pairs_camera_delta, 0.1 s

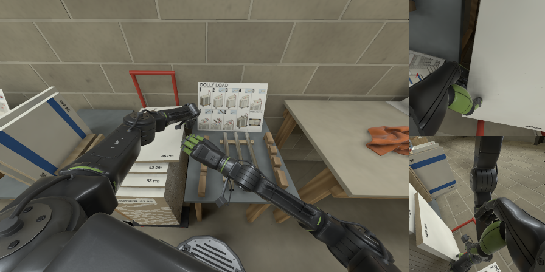R -50 54 520, -50 -16 85, -69 -51 -50, 56, tips 15 11 124, 21 82 125, 4 82 125, -13 83 122, -27 85 109. L -148 -96 874, -64 -27 72, -44 -64 -63, 13, tips 9 -34 123, 22 -59 126, 4 -64 127, -12 -69 124, -28 -56 110. Base. Head 21 46. Camera 631, 0 -70 -72

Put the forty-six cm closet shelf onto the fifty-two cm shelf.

R: position x=+0 y=+0 z=+0 rotation rx=+0.0 ry=-0.1 rz=+0.0 grip=-1 thumb thumb_x=+0 thumb_y=+0 thumb_z=+0 index index_x=+0 index_y=+1 index_z=+0 middle middle_x=+0 middle_y=+0 middle_z=+0 ring ring_x=+0 ring_y=-1 ring_z=+0 little little_x=+0 little_y=-1 little_z=+0 | L: position x=+0 y=+2 z=+2 rotation rx=-0.1 ry=+1.2 rz=-0.5 grip=-13 thumb thumb_x=+10 thumb_y=-26 thumb_z=-10 index index_x=-2 index_y=+19 index_z=-8 middle middle_x=+1 middle_y=+14 middle_z=-6 ring ring_x=+1 ring_y=+18 ring_z=-7 little little_x=+0 little_y=-1 little_z=+0 | base forward=+0 left=+0 turn_left=+0.0
